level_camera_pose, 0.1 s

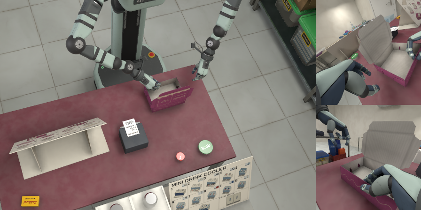R 197 1826 1015, 60 74 31, 53 -9 -84, 0, tips 13 33 105, 17 46 105, 4 44 105, -10 41 102. L 377 1754 1032, -35 94 -1, -3 0 100, 18, tips 13 -18 105, 13 -61 105, 5 -37 63, -8 -34 55. Base. Camera 1876, 10 90 44, 99 -11 0
R549956504560574531553491416000t500500500i500500500m500500500r500500500 L594939508465594499497500600018t500500500i500500500m500500500r500500500 B500500500

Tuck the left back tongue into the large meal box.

R549955504560574531553491416005t499496500i500505500m500506500r500505500 Li500501500m500500499r500500499
